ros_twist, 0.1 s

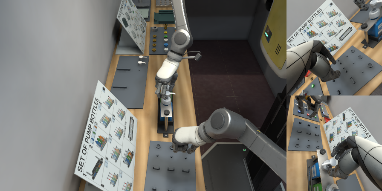R 506 26 1043, 0 0 -100, 64 77 0, 37, tips 14 24 134, 25 77 135, 7 78 135, -11 44 71. L 451 291 1013, 0 0 -100, -97 26 0, 12, tips 15 -31 134, 16 -71 136, 7 -47 80, -11 -44 71. Base. Camera 550 769 1760, 6 -71 -70, -100 -4 -4

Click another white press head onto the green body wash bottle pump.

right_twist: {linear: {x: 0.011, y: -0.017, z: 0.091}, angular: {x: 0.00, y: 0.00, z: 0.00}}
right_gripper: {position: 0.040}
right_thumb: {thumb_x: -0.002, thumb_y: -0.023, thumb_z: 0.000}
right_index: {index_x: -0.005, index_y: 0.017, index_z: 0.000}
right_middle: {middle_x: 0.000, middle_y: 0.022, middle_z: 0.000}
right_ring: {ring_x: 0.000, ring_y: 0.000, ring_z: 0.000}
left_twist: {linear: {x: 0.000, y: 0.000, z: 0.000}, angular: {x: 0.00, y: 0.00, z: 0.00}}
left_gripper: {position: 0.011}
left_thumb: {thumb_x: 0.000, thumb_y: 0.000, thumb_z: 0.000}
left_index: {index_x: 0.000, index_y: 0.000, index_z: 0.000}
left_middle: {middle_x: 0.000, middle_y: 0.000, middle_z: 0.000}
left_ring: {ring_x: 0.000, ring_y: 0.000, ring_z: 0.000}
cmd_vel: {linear: {x: 0.000, y: 0.000}, angular: {z: 0.00}}
